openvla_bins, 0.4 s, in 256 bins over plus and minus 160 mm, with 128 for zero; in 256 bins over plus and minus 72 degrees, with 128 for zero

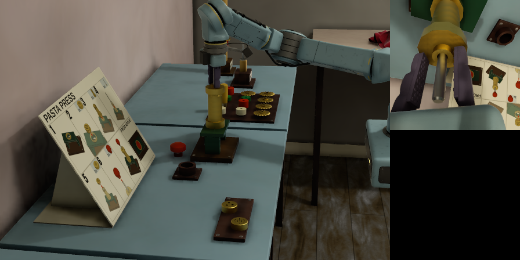R 60 -134 1846, 2 94 34, 33 31 -89, 32. Camera 727, -2 -94 -34

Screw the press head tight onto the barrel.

129 128 130 128 115 123 0
